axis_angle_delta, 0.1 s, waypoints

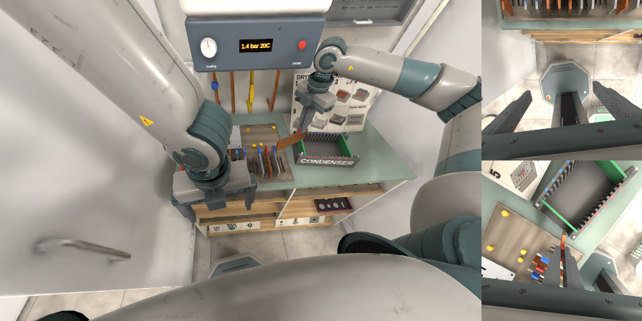R 546 -364 201, 1 -2 -100, -96 -28 0, 6. L 280 -3 233, 0 0 -100, 0 -100 0, 128. Camera 127 -19 634, 59 -13 -80, -22 -97 0

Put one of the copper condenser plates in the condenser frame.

right position: -2.7 -7.3 0.1; rotation: -0.03 0.01 -1.00 40.2; gripper: 0.0
left position: 0.0 0.0 0.0
